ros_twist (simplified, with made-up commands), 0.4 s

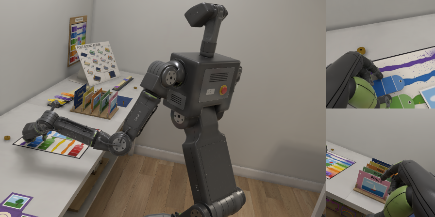R 439 -119 224, -1 58 -82, 64 63 44, 50, tips 15 2 124, 15 91 125, 6 44 74, -10 40 66, -21 39 60. L 408 562 27, 36 -42 -83, -74 -68 2, 21, tips 15 -22 124, 15 -72 126, 7 -44 72, -10 -41 66, -22 -39 59. Base. Camera -827 1038 727, 67 -66 -36, -65 -75 16

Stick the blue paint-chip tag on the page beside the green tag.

right_twist: {linear: {x: -0.001, y: -0.001, z: 0.000}, angular: {x: 0.00, y: 0.00, z: 0.00}}
right_gripper: {position: 0.050}
right_thumb: {thumb_x: 0.000, thumb_y: 0.000, thumb_z: 0.000}
right_index: {index_x: 0.000, index_y: 0.000, index_z: 0.000}
right_middle: {middle_x: 0.000, middle_y: 0.000, middle_z: 0.000}
right_ring: {ring_x: 0.000, ring_y: 0.000, ring_z: 0.000}
right_little: {little_x: 0.000, little_y: 0.000, little_z: 0.000}
left_twist: {linear: {x: -0.010, y: -0.010, z: -0.029}, angular: {x: 0.00, y: 0.01, z: 0.00}}
left_gripper: {position: 0.019}
left_thumb: {thumb_x: 0.000, thumb_y: 0.000, thumb_z: 0.000}
left_index: {index_x: 0.000, index_y: 0.002, index_z: 0.000}
left_middle: {middle_x: 0.000, middle_y: 0.000, middle_z: 0.004}
left_ring: {ring_x: 0.000, ring_y: 0.000, ring_z: 0.000}
left_little: {little_x: 0.000, little_y: 0.000, little_z: 0.000}
cmd_vel: {linear: {x: 0.000, y: 0.000}, angular: {z: 0.000}}
